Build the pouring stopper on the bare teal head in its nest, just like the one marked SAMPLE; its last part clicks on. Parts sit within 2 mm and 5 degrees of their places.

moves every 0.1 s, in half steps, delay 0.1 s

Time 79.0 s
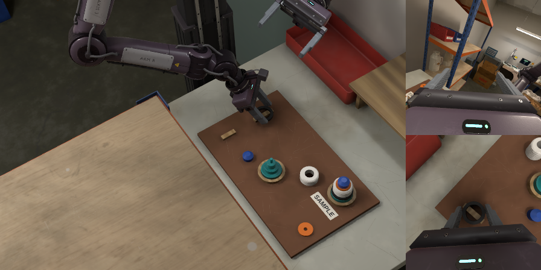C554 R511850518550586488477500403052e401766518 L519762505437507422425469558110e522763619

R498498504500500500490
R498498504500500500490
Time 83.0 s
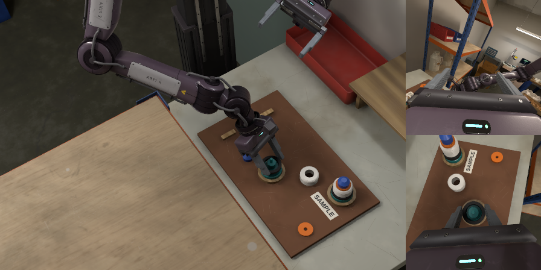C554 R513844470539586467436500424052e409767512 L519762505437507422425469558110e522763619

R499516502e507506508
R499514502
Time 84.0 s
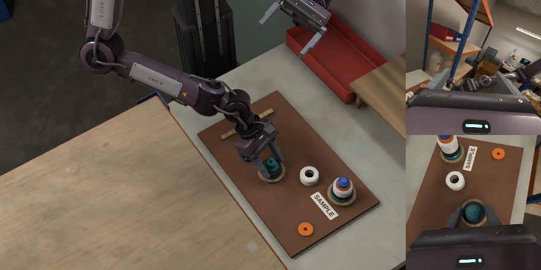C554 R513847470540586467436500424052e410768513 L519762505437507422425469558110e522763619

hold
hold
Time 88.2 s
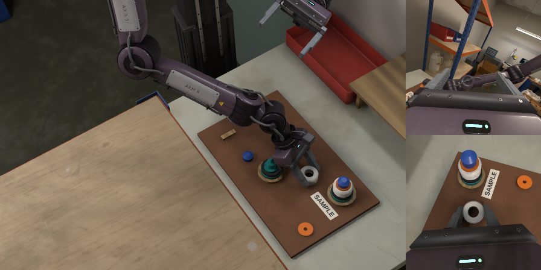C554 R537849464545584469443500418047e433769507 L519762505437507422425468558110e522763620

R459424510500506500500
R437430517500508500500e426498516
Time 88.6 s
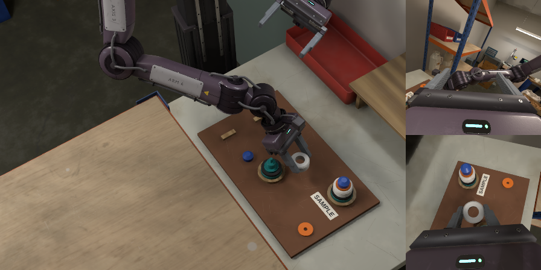C554 R529835466543584467440500420047e420769509 L519762505437507423425468558110e522763620

R433490517500506500500
R451502511
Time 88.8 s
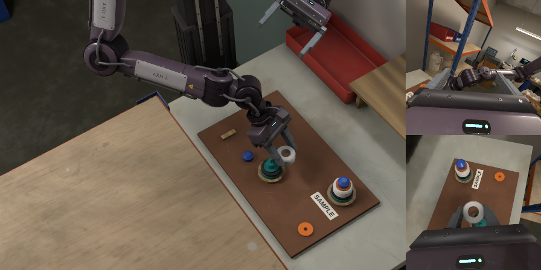C554 R520831468543584466438500422047e411768511 L519762505437507423425469558110e522763620

R471508507500502500500
R486508504
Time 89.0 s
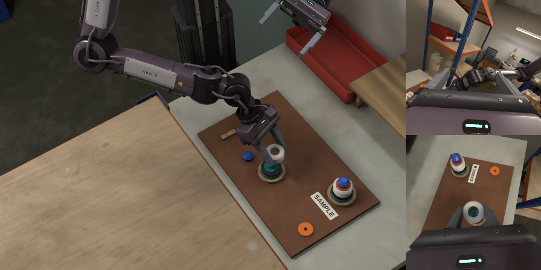C554 R514831470542584466437500423047e406766512 L519762505437507422425469558110e522763619

hold
R499498502
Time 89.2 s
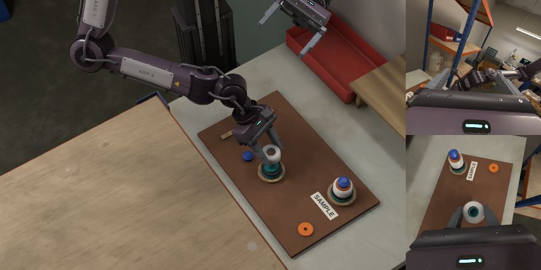C554 R513832470542584466436500423047e405766512 L519762505437507422425469558110e522763619

hold
R499502502
R499514502
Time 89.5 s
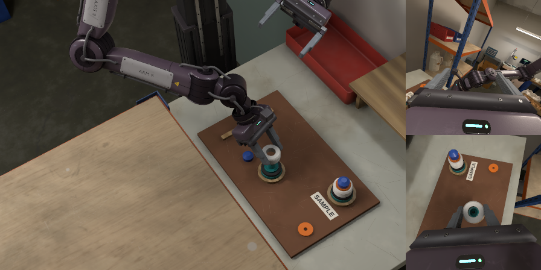C554 R513832470542584466436500423047e405766512 L519762505437507422425469558110e522763619

R501526503
R501526503
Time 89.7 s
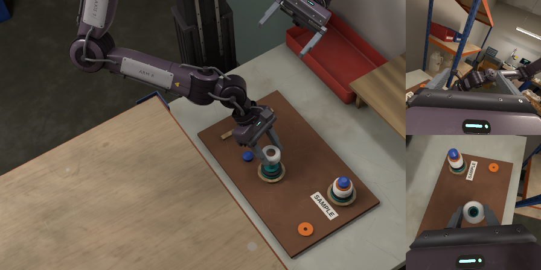C554 R512835470542584466436500423047e405766512 L519762505437507422425469558110e522763619

R499520502
R499516502
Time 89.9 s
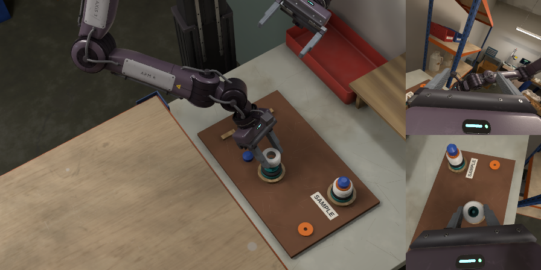C554 R513837470542584466436500423047e406766512 L519762505437507422425469558110e522763619

R498514504
R499516502
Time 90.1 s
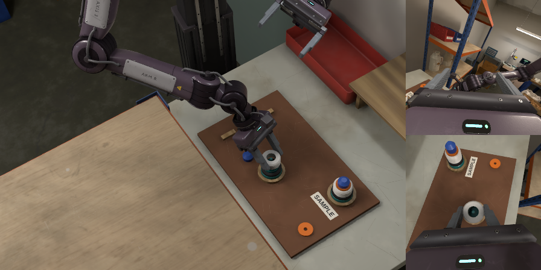C554 R513839470542584466436500423047e406766512 L519762505437507422425469558110e522763619

R499520502
R499520502
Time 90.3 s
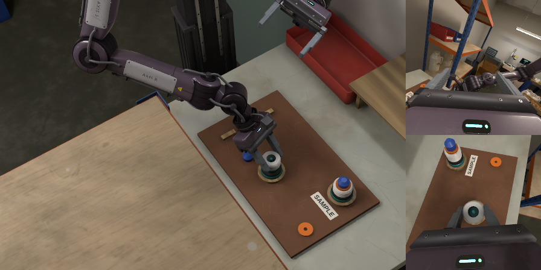C554 R513841470542584466436500423047e407767512 L519762505437507422425469558110e522763619

R499516502
R499508502
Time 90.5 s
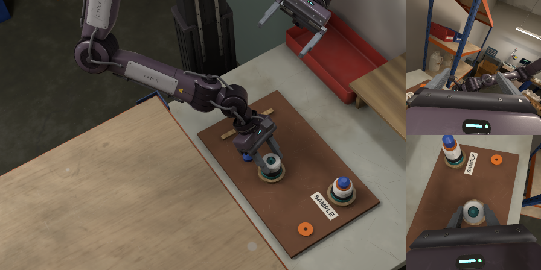C554 R513843470542584466436500423047e407767512 L519762505437507422425469558110e522763619

hold
hold
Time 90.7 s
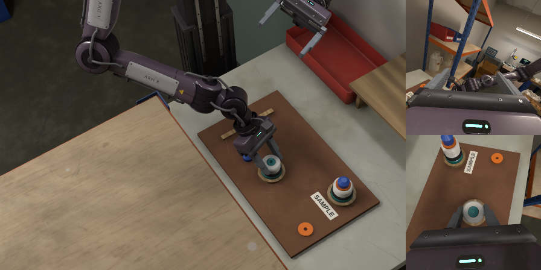C554 R513844470542584465436500423047e408767512 L519762505437507422425469558110e522763619

R499500502500500500524
hold
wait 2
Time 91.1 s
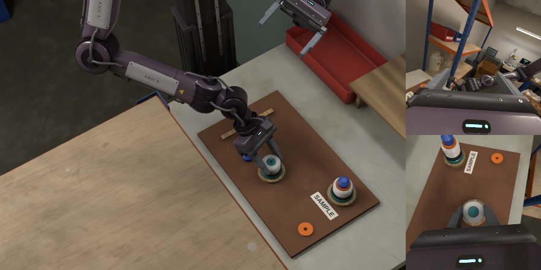C554 R513844470542584465436500423048e408767512 L519762505437507422425469558110e522763619

hold
hold
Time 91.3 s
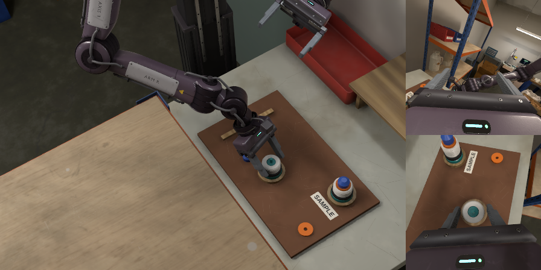C554 R513844470542584465436500423069e408767512 L519762505437507422425468558110e522763619

hold
hold
R501480498
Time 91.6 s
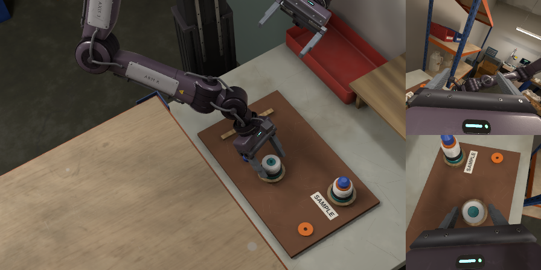C554 R513844470542584465436500423071e408767512 L519762505437507422425469558110e522763619

R504462493500502500489
R509454473498504499500e506500497
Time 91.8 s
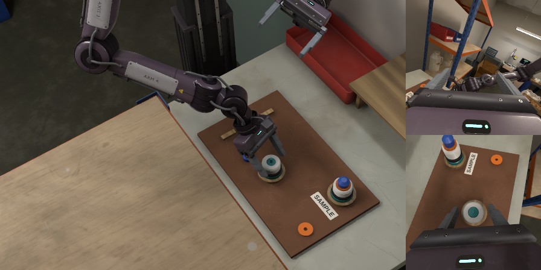C554 R513842469542584465436500423071e407767512 L519762505437507422425469558110e522763619

R518458453498506499500e522504493
R528474433500506500500e541506483
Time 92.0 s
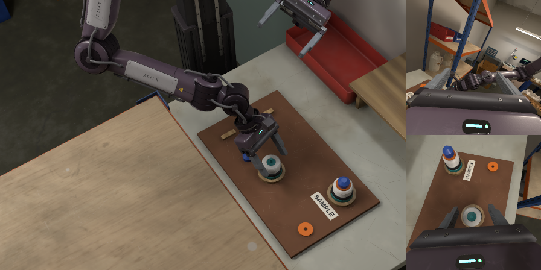C554 R515836464542583464434500425068e409767511 L519762505437507422425469558110e522763619

R532494417500508500500e557506473
R535510412498508499500e563502470
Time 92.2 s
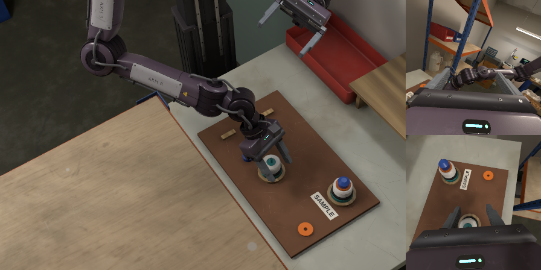C554 R518835458541584463433500426060e412767510 L519762505437507422425469558110e522763619

R534520414498508499500e569498468
R532526417498510499500e571494467
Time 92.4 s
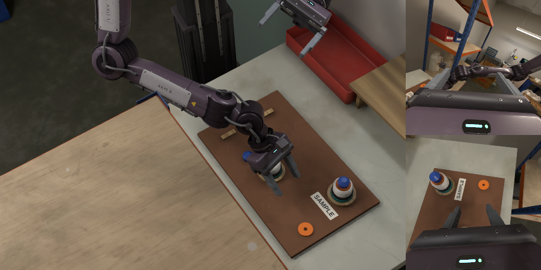C554 R523838445539583461430500429060e423767505 L519762505437507422425468558110e522763619

R529530423498508499500e573490468
R524530436498506499500e568486474
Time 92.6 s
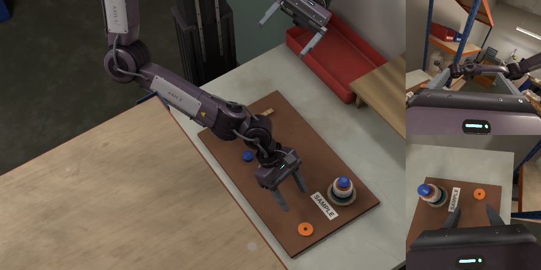C554 R525840438538583460428500431060e427767503 L519762505437507422425469558110e522763619

R520528449499506497500
R513522466498504499500
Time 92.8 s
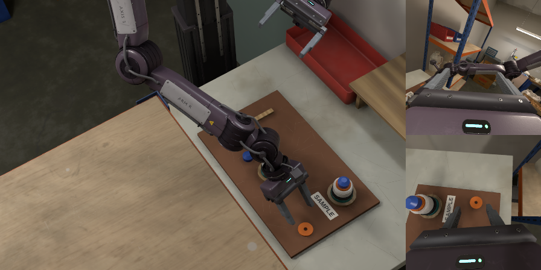C554 R529845430538583459426500433060e438765499 L519762505437507422425469558110e522763620

R508514481498502499500
R502506492
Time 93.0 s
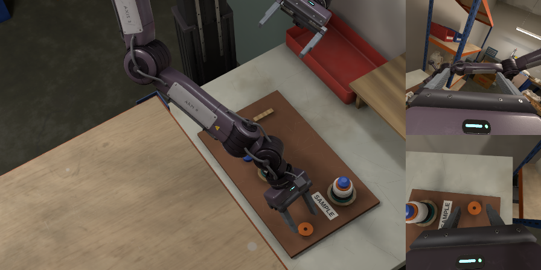C554 R530846428538583458425500433060e441764498 L519762505437507422425468558110e522763620

R498500499
hold
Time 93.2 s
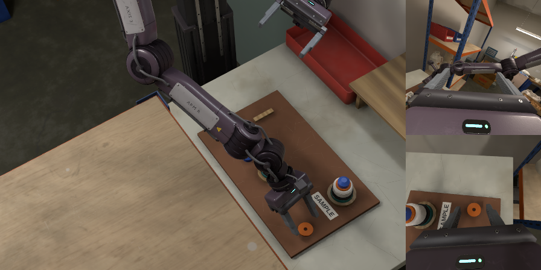C554 R530847427538582458425500434060e442764497 L519762505437507422425469558110e522763620

hold
hold
R501510498
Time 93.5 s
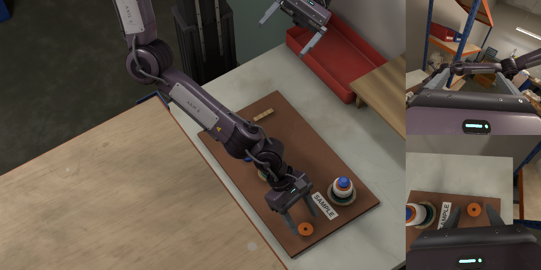C554 R530847427538582458425500434060e442764497 L519762505437507422425469558110e522763620

R503520495
R505518496
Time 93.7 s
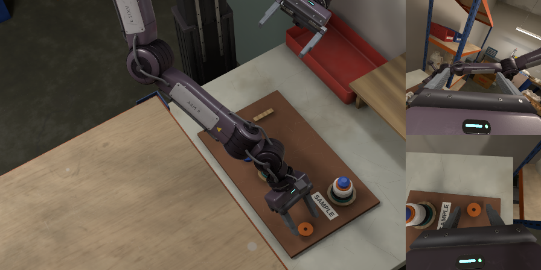C554 R530848427538582458425500434060e443763497 L519762505437507422425469558110e522763620

R502512496
R501508498
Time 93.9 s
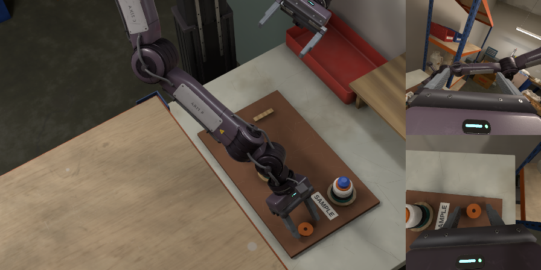C554 R531851426538582458425500433060e446762497 L519762505437507422425468558110e522763620

R500508500
hold
